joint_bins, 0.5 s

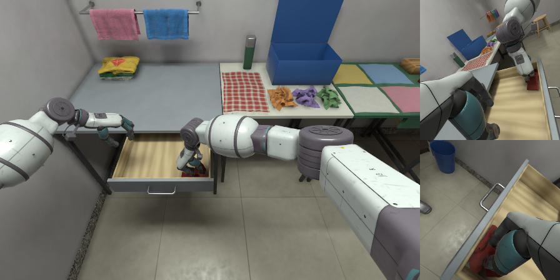R joints 69 12 -95 67 73 -62 -36, 631 59 728, 3 -46 -89, -6 89 -46, 3, tips 22 43 154, 30 68 156, 6 66 155. L joints 36 51 -29 84 89 -60 -51, 682 368 898, 7 -11 -99, -57 81 -13, 40, tips 22 -28 153, 30 -88 155, 6 -88 154. Torso joints 565. Base. Head 0 49. Camera 111 -1 1543, 66 0 -75, 0 -100 0

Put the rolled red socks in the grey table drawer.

130 107 117 107 116 108 146 0 128 128 128 128 128 128 128 128 128 128 128 128 129 127 128 129 87 128 128 128 128 128 128 128 128 128 128 128 128 128 128 128
